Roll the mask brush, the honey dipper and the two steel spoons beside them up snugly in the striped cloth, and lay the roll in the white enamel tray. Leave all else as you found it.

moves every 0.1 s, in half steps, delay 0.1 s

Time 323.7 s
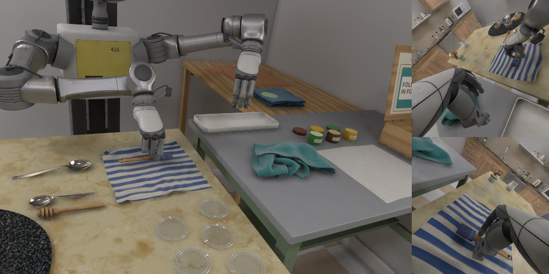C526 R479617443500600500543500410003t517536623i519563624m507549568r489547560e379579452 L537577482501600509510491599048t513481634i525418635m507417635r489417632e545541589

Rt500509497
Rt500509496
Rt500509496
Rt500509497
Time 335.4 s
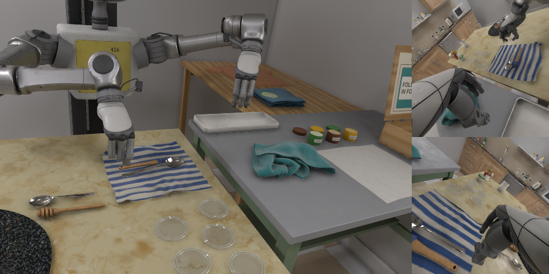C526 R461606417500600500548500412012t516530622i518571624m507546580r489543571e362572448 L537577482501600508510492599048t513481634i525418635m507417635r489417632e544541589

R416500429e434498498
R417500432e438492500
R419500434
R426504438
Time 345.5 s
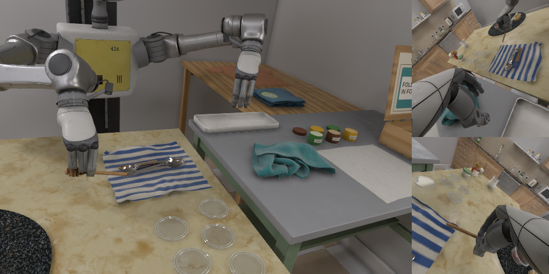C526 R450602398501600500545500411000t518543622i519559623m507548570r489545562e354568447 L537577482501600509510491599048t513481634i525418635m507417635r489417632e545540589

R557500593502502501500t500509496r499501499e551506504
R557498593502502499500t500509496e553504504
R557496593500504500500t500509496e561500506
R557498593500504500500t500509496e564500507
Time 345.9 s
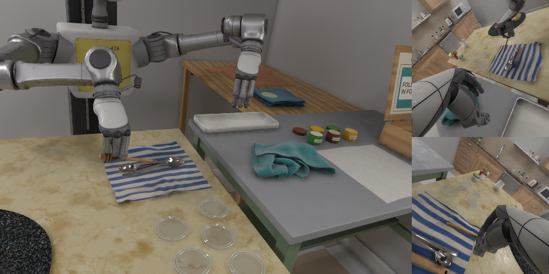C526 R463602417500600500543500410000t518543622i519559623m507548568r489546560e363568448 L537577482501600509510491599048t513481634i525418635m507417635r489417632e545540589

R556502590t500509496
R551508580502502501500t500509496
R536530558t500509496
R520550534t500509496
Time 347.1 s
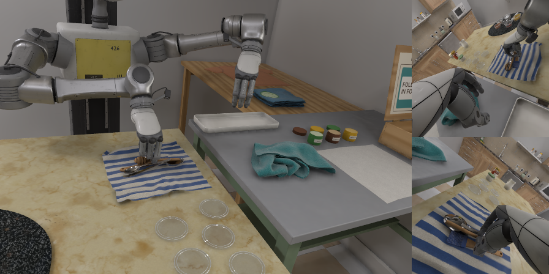C526 R478616439500600500541500409000t518543622i519559623m507548568r488546560e378577451 L537577482501600508510492599048t513481634i525418635m507417635r489417632e545540589

Rt500509496
Rt500509496
Rt500509496
Rt500509496
Rt500509496
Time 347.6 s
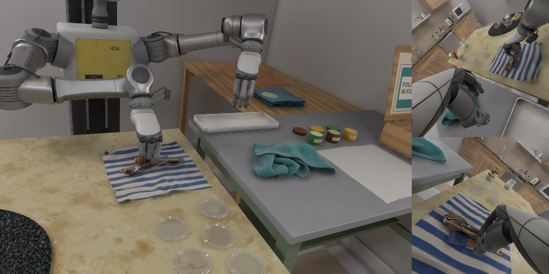C526 R478616439500600500541500409000t518543622i519559623m507548568r488546560e378577451 L538577482501600508510492599048t513481634i525418635m507417635r489417632e545540589

Rt500505498i501496498
Rt500501500i500499500
Rt500499500i500501500
hold
Rt500499500i500501500
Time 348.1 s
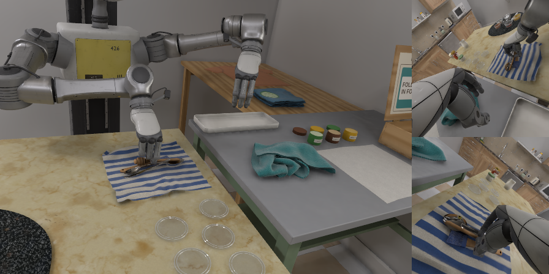C526 R478616439500600500541500409000t518542623i519559624m507548568r488546560e378577451 L537577482501600508510492599048t513481634i525418635m507417635r489417632e545540589

Rt500497500i500502500m500500502r500499502
Rt499494500i499506500m500499506r500499505
Rt499491500i499509500m500500506r501499506
Rt499492500i499508500m500500507r501499506
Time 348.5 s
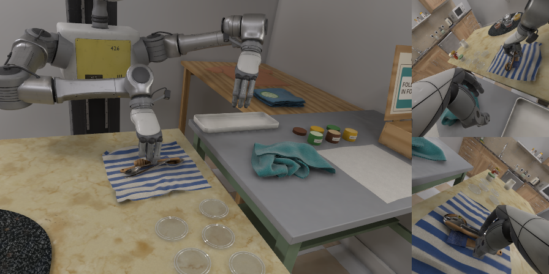C526 R478616439500600500541500409001t518538622i519563623m507548572r489545564e378577451 L537577482501600508510492599048t513481634i525418635m507417635r489417632e545540589

Ri499506500m500501504r500499505
Rm500499505r500499504
Rm500500502r500499503
Rm500500502
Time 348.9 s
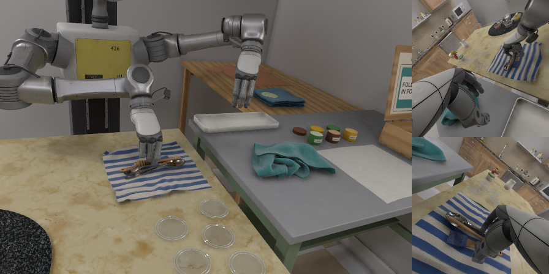C526 R478616439500600500541500409011t517532622i518570623m507547578r489544570e378577451 L538577482501600508510492599048t513481634i525418635m507417635r489417632e545540589

R498498501i500501501m500500501
R498496501i500500501
R498494501e500494500
R498488501m500500501e500490500
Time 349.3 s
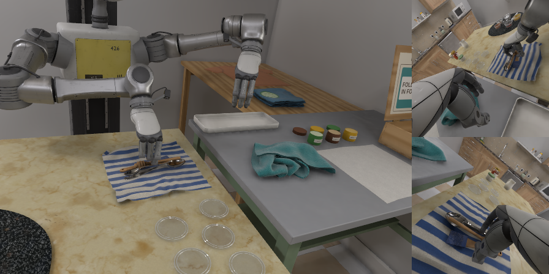C526 R478616440500600500541500409012t517532622i518571624m507547580r489543571e378577451 L538577482501600508510492599048t513481634i525418635m507417635r489417632e545540589

R498478501i500499500e506484500
R501460498
R505438491
R505436489
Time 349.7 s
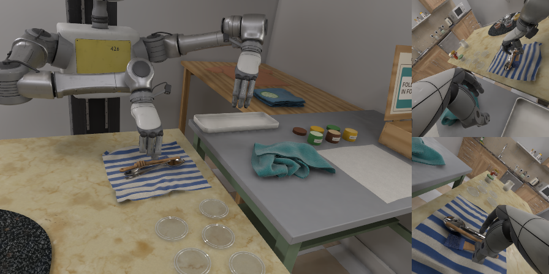C526 R478610439500600500541500409011t517532622i518570624m507547580r489543571e378574451 L538577482501600508510491599048t513481634i525418635m507417635r489417632e545540589

R502460494
R499488498
hold
hold
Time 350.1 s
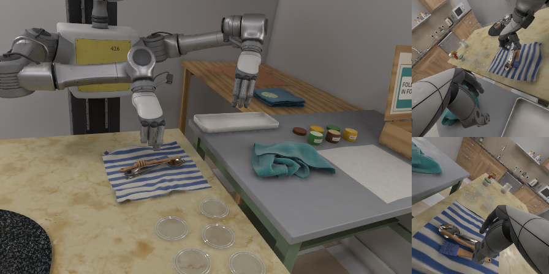C526 R479604438500600500541500409011t517532622i518570624m507547580r489543571e380569451 L537577482501600508510492599048t513481634i525418635m507417635r489417632e545540589

Ri500501501
Rt498494506i499509507m499500508r500499504
Rt496480512i499523512m498512535r499500524
Rt493466510i502534509m497542550r498526552
Rt494466504i505527503m498556542r498554554
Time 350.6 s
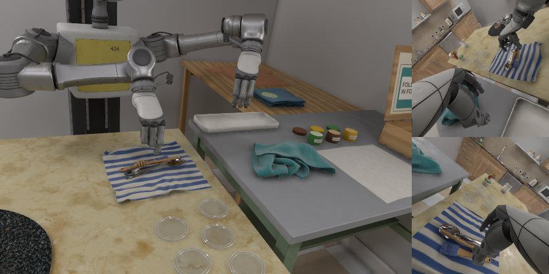C526 R479604438500600500541500409034t514519632i517588635m506551604r489541587e380569451 L537577482501600508510492599048t513481634i525418635m507417635r489417632e545540589

Rm500547519r500567533
Ri506508499m502528504r501546508
Rt500497499i504505499m502514500r501518498
Rr501507499
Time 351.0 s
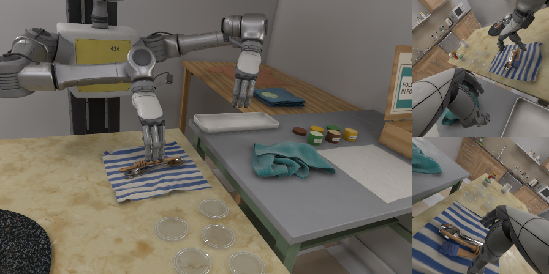C526 R479604438500600500541500409103t509491633i524611635m505608635r488609632e380569451 L538577482501600508510492599048t513481634i525418635m507417635r489417632e545540589

hold
R495498495t501505501i500495501m501496500r500497500 L492502485500494500500t501497500i500503500m500503500r500503500
R489500478t501508501i500491501m500492500r500491500 L477512454498480499500i500501500m500501500r500504500
R483504462500498500500t502511500i500489500m500489500r500489500 L466520428496470499500t501492499i500504500m500502500
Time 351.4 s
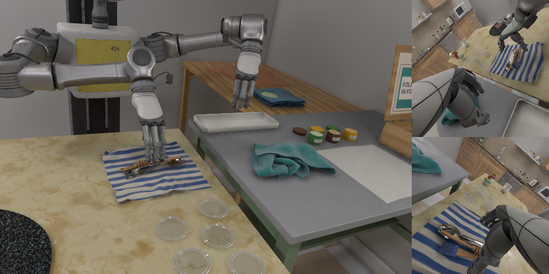C526 R478604437500600500541500409101t509493634i525609635m507610635r489610632e380569451 L537577480500600508506492599045t514480634i525419635m506419635r489418632e545540588

R481506455t502511500i500490500m500489500r500490500 L460524419494464498500t500498500i500502500m500502500
R481504457500498500500t502510500i500490500m500489500r500490500 L461522417492464498500t500497500i500503500m500501500
R482502460499496498500t502510500i500490500m500489500r500489500 L462522419492464498500t500491499i500506499m500503500
R482502460t502510500i500489500m500489500r500489500 L462522419494464498500t500501500i501500500m500501500e471504415
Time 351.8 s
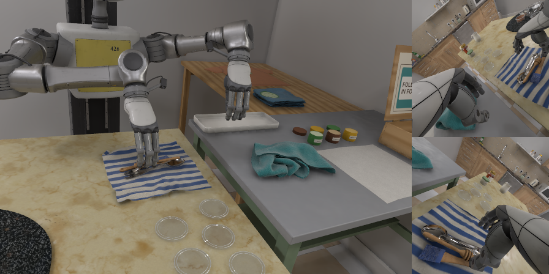C526 R475605428499600500543501409073t511507634i525595636m506596635r489596632e376570450 L530582463499600505482495598038t514476634i525422635m506420635r489420632e542542575

R483502458500498500500t502511500i500489500m500489500r500489500 L460524419495464496500i500498500e466508412
R483502458500498500500t502511500i500489500m500489500r500489500 L461528423493468496500e466518414
R482502460t500501500i500499500m500499500r500495500 L461538429494472498500e465524422
R484502460498496499500t500505500i500497500m500499500r500496500 L464548436494480498500
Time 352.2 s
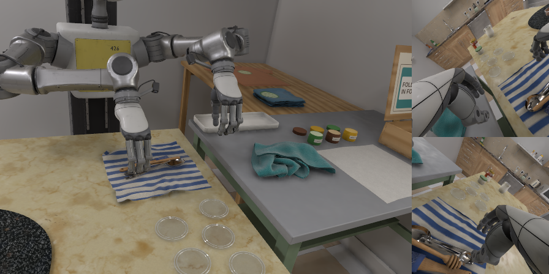C526 R472606419500600500544500410046t514520634i525582636m506582635r489582632e372570449 L522588447499600502459498591039t514477634i525421635m506421635r489420632e536544558

R484502460t500499500i500497500m500498500 L465558445
R484504460500498500500t501503500m500495500 L466568449
R482504460500498500500t500501500i500499500m500499500 L467572454
R486502467t500507499i500497499m500499499 L473560463
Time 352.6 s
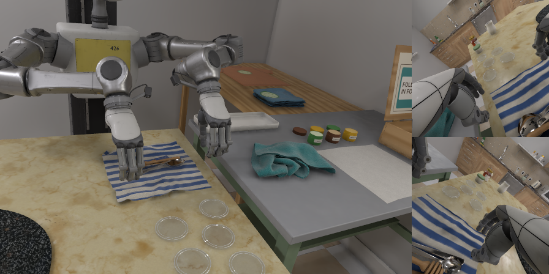C526 R469607411500600500546500411043t514520634i525579636m506580635r489580632e370571449 L516601435500600500453500588039t514477634i525421635m506421635r489420632e530550546

R492500483t500501500i500499500m500499500 L484532483
Rt500502500i500498500m500499500
R499496504t500505499i500497499m500498500
Rt500499500i500501500m500501500 L499496502500500500500
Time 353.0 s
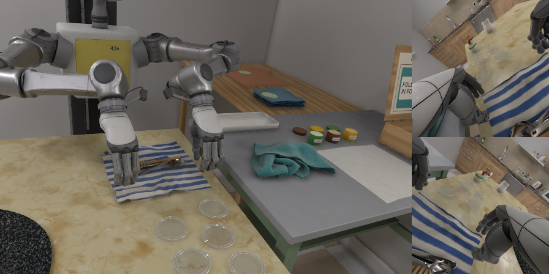C526 R468607407500600500547500412039t514523634i525578635m506580635r489580632e369571449 L513607431500600500453500588039t514477634i525421635m506421635r489420632e527555541

Rm500499500 L500498500
hold
R500510500 L497510495
R502536494500502500500e508516502 L495536482500504500500
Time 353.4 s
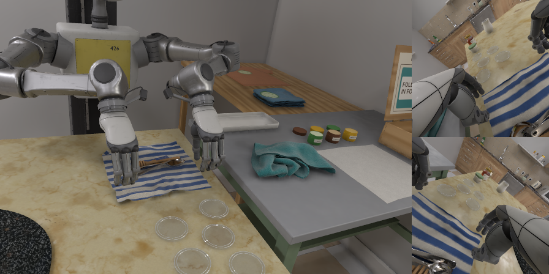C526 R467607407500600500547500411040t514523634i525578635m506579635r489580632e369571449 L513607431500600500453500588039t514477634i525421635m506421635r489420632e527555541

R503554488500504500500 L492554475500506500500
R502550492501504498500 L495550482
R499532498 L498532493e491520487
R497512503 L498512501e495506495
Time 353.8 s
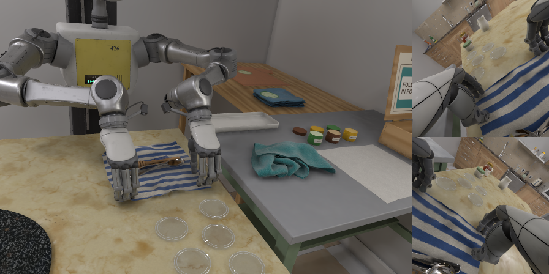C526 R468616405500600500545501411040t514523634i525578635m506578635r489580632e369575449 L512616427500600501456499590039t514477634i525421635m506421635r489420632e525561537

hold
hold
R500502500
hold
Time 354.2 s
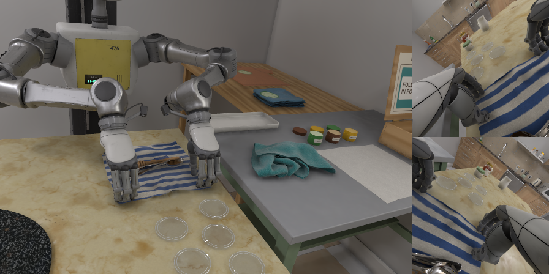C526 R468618405501600500545500410040t514523634i525579635m506578635r489580632e369576449 L512618427500600500456500590039t514477634i525421635m506421635r489420632e525561537

R498502501t500501500i500498500m500498500r500497500 L499502502t500498500i500502500m500502500r500503500
R496502505t501504500i500496500m500496500r500494500 L499504504t501496500i500504500m500504500r500505500
R496502507 L496506507m500504500r500505500
R496504507i500496500m500496500r500494500 L495506509t501496500i500504500m500504500r500505500
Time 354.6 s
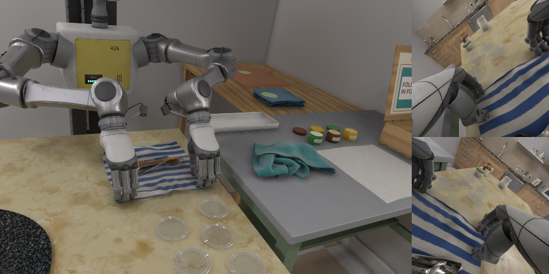C526 R468618406501600500545500410035t514525634i525576635m506576635r489576632e369577449 L512618427500600500456500590035t514475634i525424635m506424635r489424632e525561537

R496504507t500503500i500496500m500496500r500494500 L495508509t501497500i500504500m500504500r500505500
R496504507i500496500m500496500r500494500 L495508509t500497500i500504500m500504500r500505500
R495504509t500502500i500496500m500496500r500494500 L495506509i500504500m500504500r500506500
R495504509t500502500i500496500m500496500r500494500 L495506509t500498500i500504500m500504500r500506500
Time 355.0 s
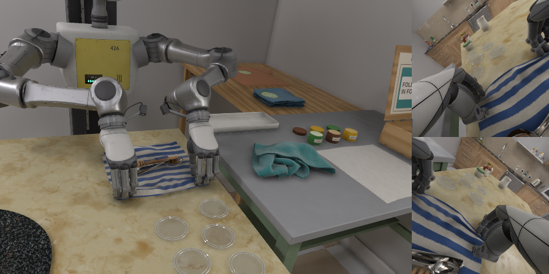C526 R467618407501600500545499410027t515529634i525572635m506571635r489568632e368577449 L511618428500600499455501589025t515470634i525428635m506429635r489430632e526561538

R493504509t500502501i500496501m500496501r500494500 L495506509t500498501m500504501r500506500
R494504507t500502501i500496501m500496501r500494500 L495506509t500498501i500503501m500504501r500506500
R496506507t500503500i500495500m500496500r500494500 L495506509t500498501i500503501m500504501r500506500
R495506509t501505500i500493500m500495500r500494500 L495506509t500497500i500504500m500505500r500506500
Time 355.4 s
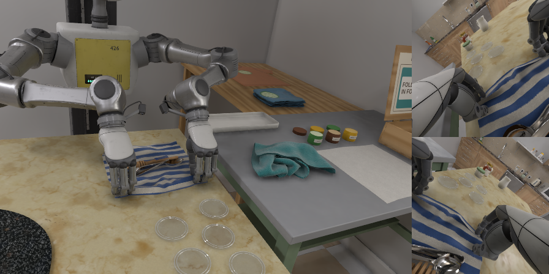C526 R467618408501600500544499410019t515531634i525567636m506566636r489561632e367577449 L510618430500600499456501590017t516466634i525432636m506434635r489438632e526561539

R495506509t501505500i500493500m500495500r500494499 L495508509t501495500i500506500m500506500r500506500
R495504509i500494500m500495500r500494499 L495506509t501495500i500506500m500505500r500506500
R496506507t501505500i500493500m500495500r500495500 L496506507i500505500m500505500r500506500
R496506505t501505500i500493500m500494500 Lt501496500i500505500m500505500
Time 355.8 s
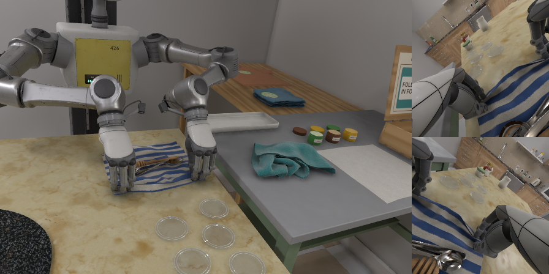C526 R466618409501600500544499410009t516535634i525559636m506561636r489554631e366577449 L510618431500600499455501590005t517461634i525439636m506441635r489445632e527561540

R497504503t501506500i500493499m500494500 Lt501496500i500505500m500505500
Rt501505500m500495500 Lt501495500i500505500m500505500
Rt501506500m500495500 Lt501495500i500505500m500505500
Rt501508498i499496499m500497499 Li500506499m500502500
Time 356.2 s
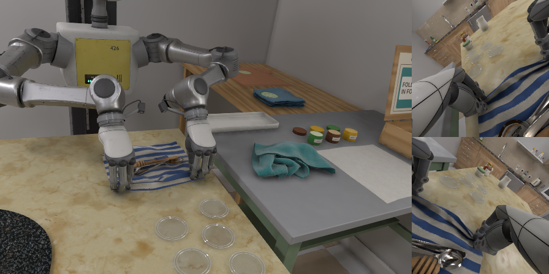C526 R466617410501600500544500410000t516538635i525553635m506555636r489551632e366577449 L510618431500600500455500590000t517459635i525444636m507446636r489448632e527561540

Rt502516495i498492497m500495497 Lt501491497i499505498m500503498
Rt503524492i497489495m500492496 Lt502483494i498509497m499506497
Rt503524491i496488495 Lt503476491i497511495m499508496
Rt503524491 Lt503476491
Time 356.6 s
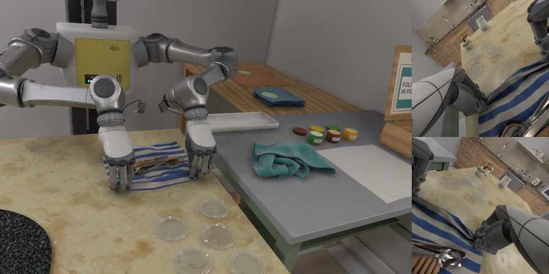C526 R466617410501600500544500410000t516539636i526552635m507555636r489551632e366577449 L510618431500600500455500590000t517459635i525447636m506447636r489448632e527561540

Rt503524491 Lt503476492
Rt503524491 Lt503477492
R499504502t503523491 L499506502t503478492
R499498504t503523491 L499500504t503478491
R496488505t503523491 L498490506t502478491
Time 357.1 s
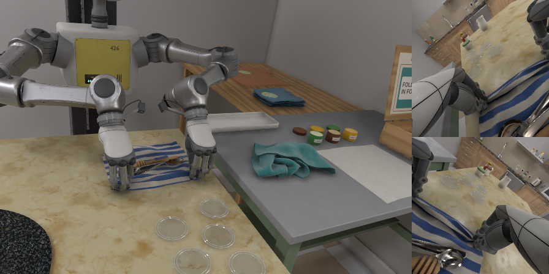C526 R466617410501600500544500410000t517539635i524552635m508554636r489551632e366577449 L510618431500600500455500590000t517457635i526445636m506447636r489448632e527561540

R496474507t503523492 L498474508t502478491
R493462511t503523492 L495460511t502478491
R495468511t503523492 L495466511t502478491
Rt503523492 Lt502478491
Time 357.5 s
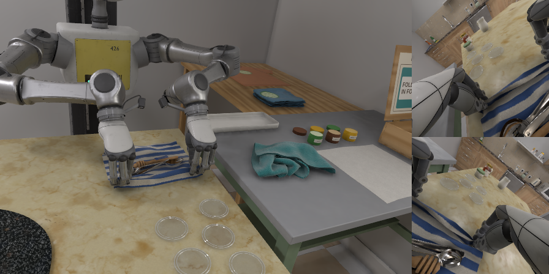C526 R466614410500600500545500410000t517540635i524552635m508554636r489551632e365575448 L509615432500600500456500590000t517457635i526445636m506447636r489448632e528558541

Rt503522492 Lt502478492
Rt503522492 Lt502478492
Rt503522492 Lt502478492
Rt503522492 Lt502478491
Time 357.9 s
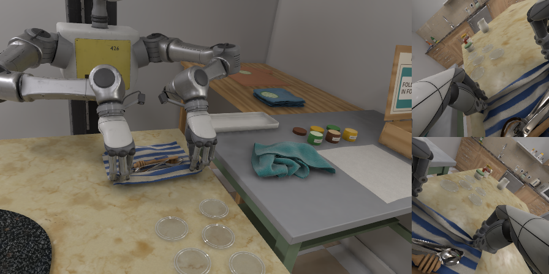C526 R465612411500600500545500410000t517540635i524552635m508554636r489551632e365574448 L509612433500600500455500590000t517457635i526445636m506447636r489448632e528558541

Rt503522492 Lt502478491
R492490512t503522492 L492490512t502478491
R484480529t503522492 L484478529t502478491
R478476542t503522492 L480474542t502478491
R477482547t503522492 L478480548t502478491
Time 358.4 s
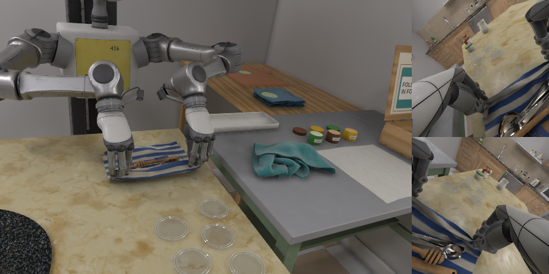C526 R463609415501600500545500410000t517540635i524552635m508554636r489551632e363574448 L507609437500600500455500590000t517457635i526445636m506447636r489448632e529556543

R478492548t503522492 L477492547t502478492e515492523
R478500548t503522492 L477498547t502478492e515494523
R477504546t503522492 L477504546t502478492e513498520
R480508542t503522492 L480508544t502478491e512504518
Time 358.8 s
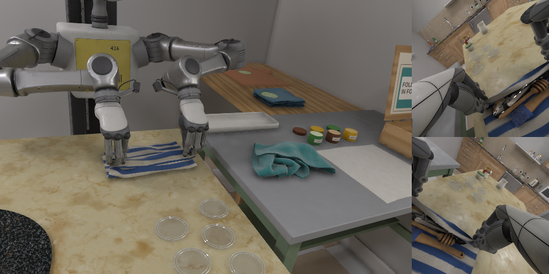C526 R459608423501600500544500410000t517540635i524552635m508554636r489551632e359574448 L503608445500600500456500590000t517457635i526445636m506447636r489448632e533554549

R484512537t503522492 L483512539t502478491e510506515
R485514533t503522492 L487514534t502478491e509508513
R485514531t503522492 L486516529t502478491e508508510
R486514527t503522492 L486516527t502478491e508508510
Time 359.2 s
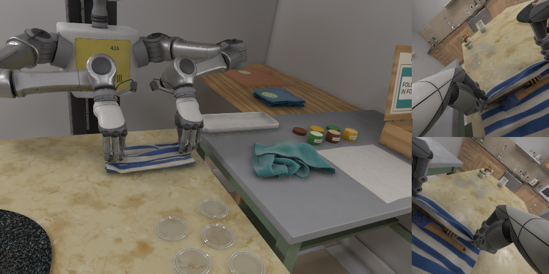C526 R455611432501600500545500410000t517540635i524552635m508554636r489551632e355575447 L499611454500600500456500590000t517457635i526445636m506447636r489448632e536555553

R491508518t503522492 L491508518t502478491
Rt503522492 Lt502478491
R499500502t503522492 Lt502478491
Rt503522492 Lt502478492
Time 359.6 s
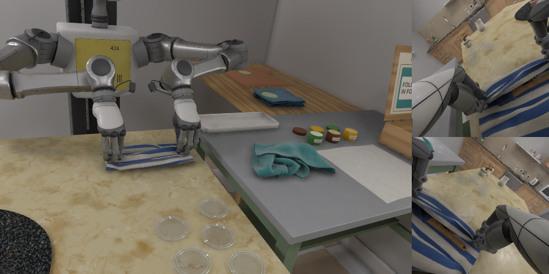C526 R454613435501600500544500410000t517540635i524552635m508554636r489551632e354577447 L498613457500600500455500590000t517457635i526445636m506447636r489448632e537555555

Rt503522492 L499498502t502478492
Rt503522492 Lt502478491
Rt503522492 Lt502478491
Rt503522492 Lt502478491
Rt503522492 L499498502t502478491
Rt503522492 Lt502478491
Rt503522492 Lt502478491
Rt503522492 Lt502478491
R499500504t502520492i498490496m498494496r500501500 Lt502480493i497511496m500506497r500499500
R496504505t500508496i501504501m499504499r500508500 L496502505t500493496i498500499m501496499r500492500
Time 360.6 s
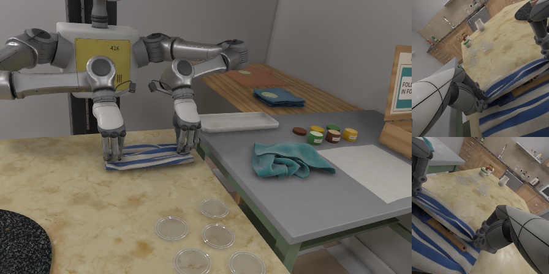C526 R454613435500600500545500410000t517541635i524552635m508554636r489551632e354577447 L498613457500600500455500590000t517457635i526445636m506447636r489448632e537555555

R496506507t498491499i501518502m499517500r500520501 L495506509t498511499i500486501m501483500r500481501
R496504507t497482500i500524501m500522500r500523501 L495506509t497520500i500481501m500478500r500478501
R496502507t497480501i500521499m500517500r500514500 L496504507t496521500i499482500m499482500r500486500
R496500507t498489500i499512498m500509499r500509499 L496500507t498512500i499488499m499490500r500492499
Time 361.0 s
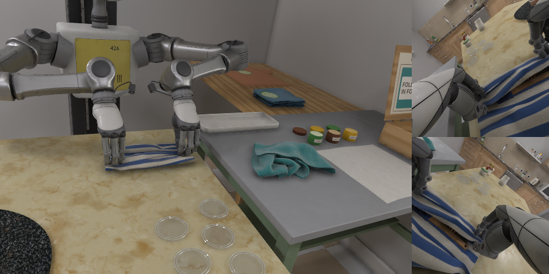C526 R453614436500600500545500410025t515530634i525571637m506572636r489572633e354578448 L497614458500600500455500590024t515470634i526430637m507428636r489429633e537556555

R496496507 L496496507t500503500m500496500r500495499
R496492507m500502500e504490499 L496492505i500498499
R496486507 L496486505
R496478505 L498478506
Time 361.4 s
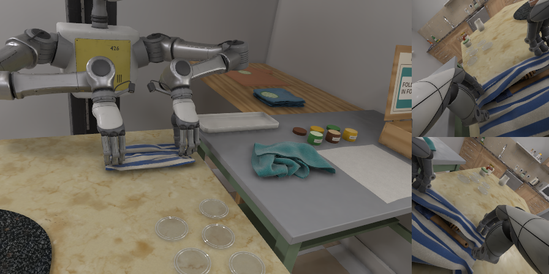C526 R453613437500600500544500410038t514523634i525578635m506578635r489578632e353577447 L497613459500600500456500590038t514476634i525423635m506422636r489422632e537556556

R496468505 L498468506
R497458503 L498458506
R498458506500492500500 L496458505500510500500
R494474513500468500500 L493474511500534500500
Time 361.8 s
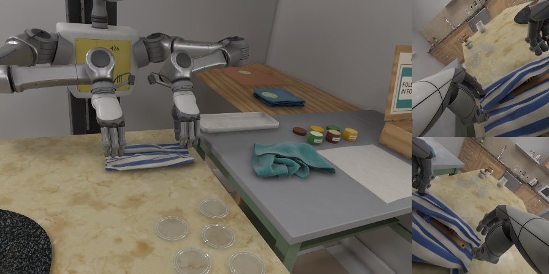C526 R452607438501600500545500411039t514523634i525578635m506578635r489578632e353573447 L497607460500600500456500590037t514476634i525423635m506422636r489422632e537553557

R493492519500448500500 L489492516500554500500e516498533
R490500520500440500500 L489500518500562500500e517496538
R490502522500440500500 L489502518500564500500
R490502522500438500500 L489502518500566500500
